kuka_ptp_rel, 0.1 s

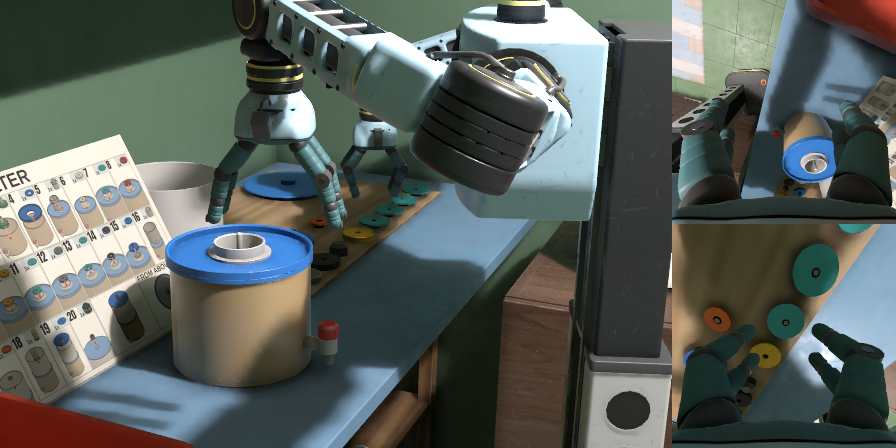R joints 80 117 -100 114 -93 70 -13, 255 -537 87, 0 1 -100, -98 -17 0, 57, tips 18 -37 131, 19 37 131, -19 37 131, -19 -37 131. L joints 136 80 -113 132 -69 102 49, 329 283 297, 0 0 -100, 100 -5 0, 112, tips 18 66 131, 19 -66 131, -19 -66 131, -19 66 131. Torso joints 770. Base. Camera 182 1366 640, 7 -95 -31, -100 -8 1

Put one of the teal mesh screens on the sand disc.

R: GRIP(57.6)
